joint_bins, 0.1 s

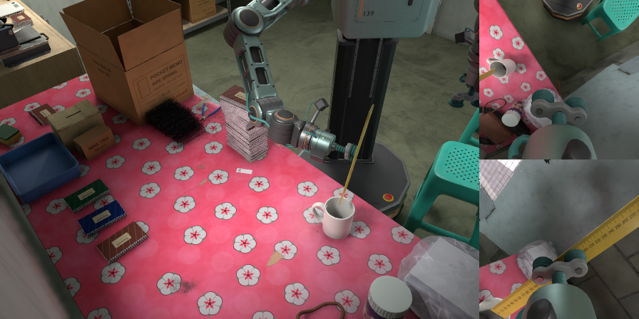R joints 89 38 57 67 -33 -32 38, 726 -159 288, 42 91 -9, 45 -12 89, 0. L joints 134 -10 14 68 7 -65 11, 644 83 375, 0 0 -100, 0 100 0, 40. Torso joints 714. Camera 1425 -329 947, -71 -11 -69, -9 99 -7

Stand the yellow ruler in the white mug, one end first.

124 126 127 124 127 127 126 0 128 128 128 128 128 128 128 255 128
